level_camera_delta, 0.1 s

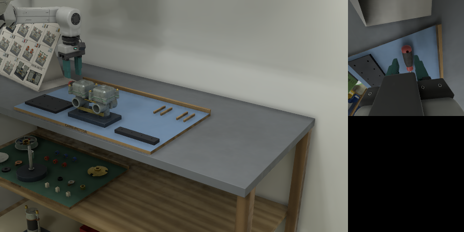R -389 623 1866, 0 100 1, 66 -1 75, 43. Base. Camera 705, 1 39 92, 100 -2 0

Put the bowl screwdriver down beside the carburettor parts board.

R499451498499500500540 B500500500
